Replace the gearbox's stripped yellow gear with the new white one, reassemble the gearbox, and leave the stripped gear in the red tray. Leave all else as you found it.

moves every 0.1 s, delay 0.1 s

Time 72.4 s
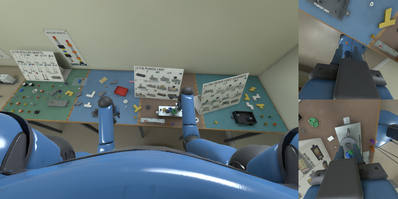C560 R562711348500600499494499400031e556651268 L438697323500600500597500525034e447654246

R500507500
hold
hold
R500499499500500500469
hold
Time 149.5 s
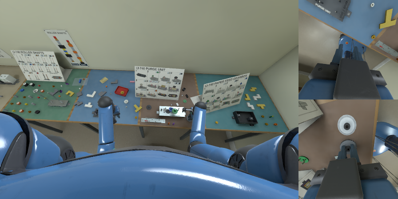C560 R590731332500600500494500400016e561652261 L438697323500600500597500525034e447654246

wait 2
R500492500
R500484500
R500478500
R499471500
R496460502
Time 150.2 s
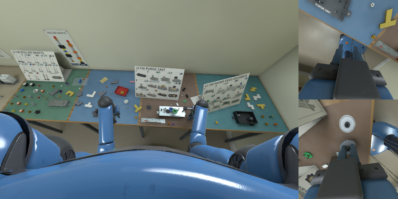C560 R589722333500600500494500400016e560653259 L438697323500600500597500525034e447654246

R491453505
R480458511
R468468518
R458482524
R455494525
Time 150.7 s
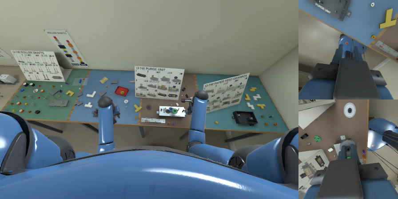C560 R576702340500600499494499400016e558652263 L438697323500600500597500525034e447654246

R462502521
R473506516
R486506508
R496505502
hold
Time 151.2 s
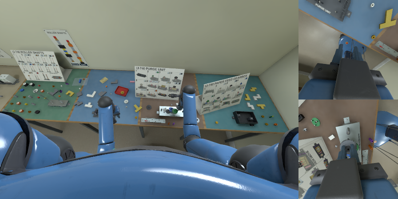C560 R563705347500600499494499400016e556651268 L438697323500600500597500525034e447654245

hold
hold
R500500500
R500501500
R500502500
R500504500
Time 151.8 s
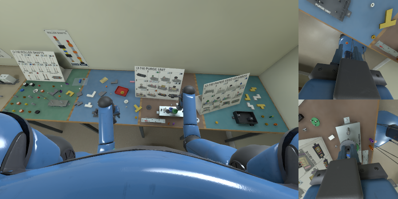C560 R563705347500600500494499400016e557651268 L438697323500600500597500525034e447654245

R500505500
R500505500
R500505500
R500505500
R500505499
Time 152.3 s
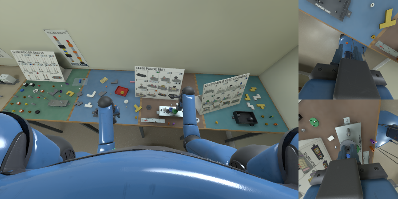C560 R563708348500600500494499400016e556651268 L438697323500600500597500525034e447654246

R500506499
R500506500
R500505500
R500504500
R500505500
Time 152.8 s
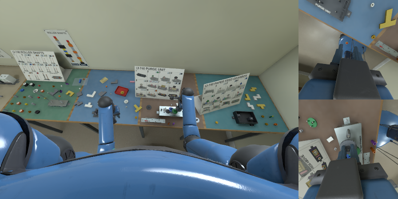C560 R563712347500600499494499400016e556651268 L438697323500600500597500525034e447654246

R500505500500500500514
R500503500
hold
hold
hold
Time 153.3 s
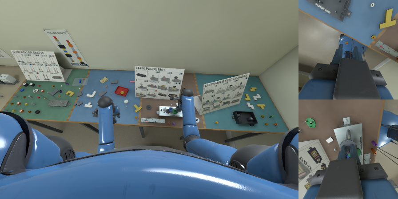C560 R563713347500600499494499400018e556651268 L438697323500600500597500525034e447654246

hold
hold
hold
R500493500
R500486500
R500483500
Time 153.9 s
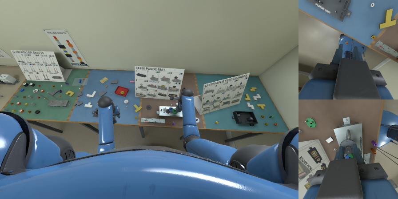C560 R563711347500600499494499400030e556651268 L438697323500600500597500525034e447654246

R502483499
R510486496
R520491492
R532496486
R542499482
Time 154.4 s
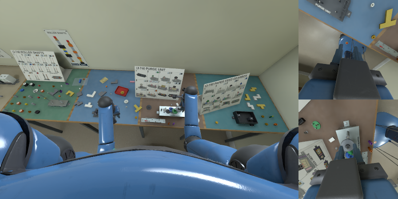C560 R568704346500600500494500400030e558651267 L438697323500600500597500525034e447654245

R546501480
R546502481
R545506481
R543513482500500499500
R536524485
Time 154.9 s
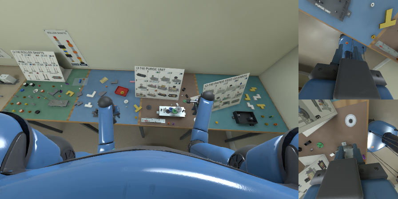C560 R595706334499600500494500400030e563652261 L438697323500600500597500525034e447654246

R528533488
R517533493
R507527497
R502515499
hold
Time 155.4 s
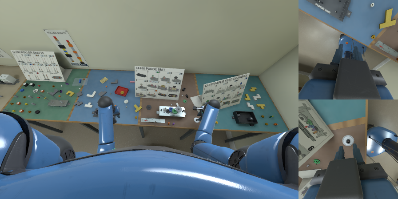C560 R605722329500600499494499400030e565652262 L438697323500600500597500525034e447654245

hold
hold
hold
R499512500
R499524500
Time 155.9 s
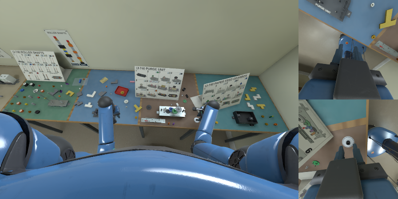C560 R605723330500600500494500400030e565652262 L438697323500600500597500525034e447654246

R500524500
R500518500
R500510500
R500503500
hold
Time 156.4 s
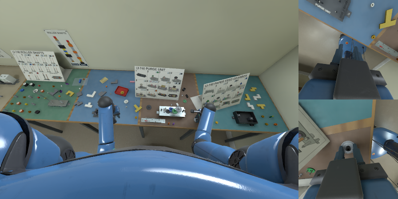C560 R605733330500600500494500400030e566651264 L438697323500600500597500525034e447654245

R499500499500500500470
hold
R500500500
hold
hold
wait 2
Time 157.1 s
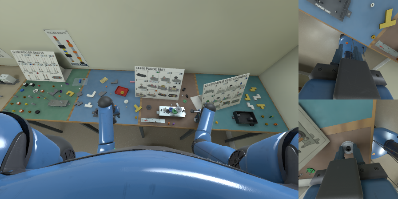C560 R605733329500600500494500400030e566651264 L438697323500600500597500525034e447654246

hold
hold
hold
hold
hold
R500492500
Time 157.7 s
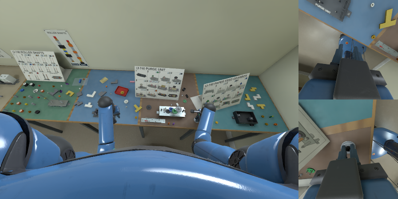C560 R605733329500600500494500400015e566651264 L438697323500600500597500525034e447654246

R500484500
R500477500
R499471500
R496464502
R491460504
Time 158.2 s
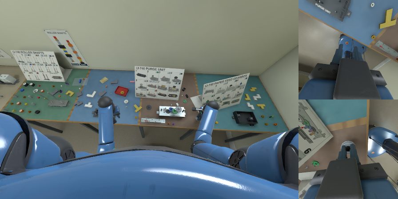C560 R604719330500600500494500400015e564652261 L438697323500600500597500525034e447654246

R481462508
R471469512
R464479515
R460488517
R458494518
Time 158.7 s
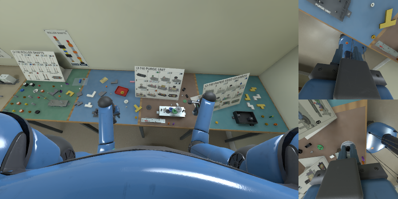C560 R588704337501600500494500400015e561652262 L438697323500600500597500525034e447654246

R457498518
R457500518
R459501517
R467503514
R478505509
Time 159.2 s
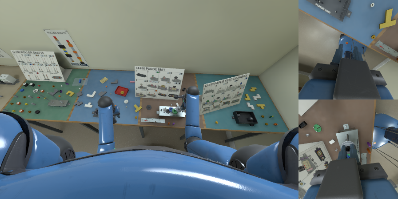C560 R566704346501600499494499400015e557651267 L438697323500600500597500525034e447654245

R490506504
R498505501
R500503500
hold
hold
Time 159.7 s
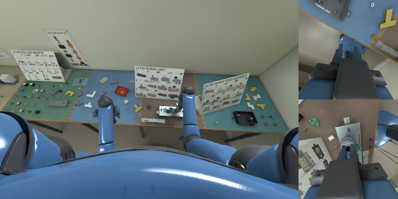C560 R563706347500600500494500400015e556651268 L438697323500600500597500525034e447654246

hold
R500501500
R500503500
R500505500
R500505500
R500505500
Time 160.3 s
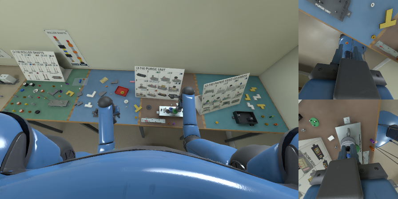C560 R563708348500600500494500400015e556651268 L438697323500600500597500525034e447654246

R500506500
R500506500
R500505500500500500513
hold
hold
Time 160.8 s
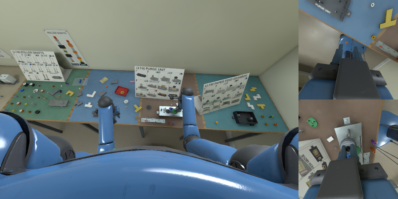C560 R563711348500600499494499400015e556651268 L438697323500600500597500525034e447654246

hold
hold
hold
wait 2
R500489500
R499480498
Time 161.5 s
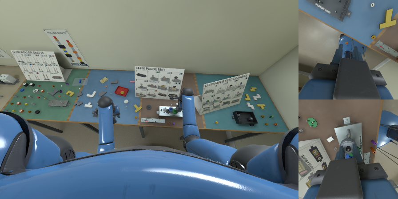C560 R563711347500600499494499400028e556651268 L438697323500600500597500525034e447654246

R494483492
R487491484
R479496473
R473499465
R471503462
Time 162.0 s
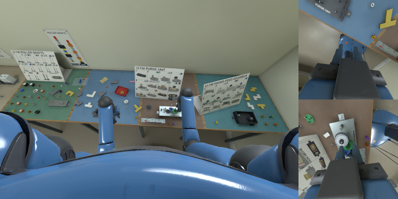C560 R556704338500600500494500400028e554653257 L438697323500600500597500525034e447654245

R471507463
R475517468
R481527475
R489529486
R495525494
